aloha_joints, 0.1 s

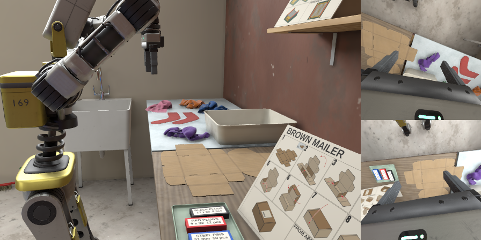R joints 132 16 -93 93 -49 97 -102, 342 -12 412, 0 0 -100, 0 100 0, 110. L joints -15 131 31 92 130 -98 22, 390 349 414, 0 0 -100, 0 100 0, 110. Torso joints 476. Base. Camera 168 -1062 484, 25 94 -23, 97 -26 0
[-0.266, 2.293, 0.542, 1.600, 2.274, -1.702, 0.376, 1.00, 2.306, 0.283, -1.625, 1.617, -0.857, 1.686, -1.783, 1.00, 0.476, 0.000, 0.000, 0.000]

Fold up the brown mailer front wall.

[-0.264, 2.290, 0.542, 1.602, 2.273, -1.702, 0.376, 1.00, 2.307, 0.281, -1.624, 1.617, -0.856, 1.686, -1.780, 1.00, 0.476, 0.000, 0.000, -0.047]
